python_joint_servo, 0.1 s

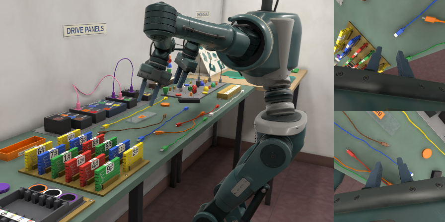R joints 78 26 -82 125 64 -97 45, 375 -36 951, 31 6 -95, 74 -64 21, 34. L joints 115 58 -124 134 76 -89 19, 357 289 947, 15 34 -93, -80 -51 -32, 34. Torso joints 391. Base. Camera -245 1430 1282, 40 -88 -28, -90 -42 4
right.servo_j([1.359, 0.448, -1.435, 2.182, 1.111, -1.692, 0.782])
right.gripper.move(0.034)
left.servo_j([2.006, 1.014, -2.163, 2.336, 1.330, -1.550, 0.325])
left.gripper.move(0.034)
torso.move(0.391)
base.move(0.000, 0.000, 0.000)

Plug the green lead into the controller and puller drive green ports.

right.servo_j([1.350, 0.408, -1.467, 2.215, 1.202, -1.728, 0.685])
left.servo_j([1.981, 0.964, -2.226, 2.392, 1.333, -1.643, 0.243])
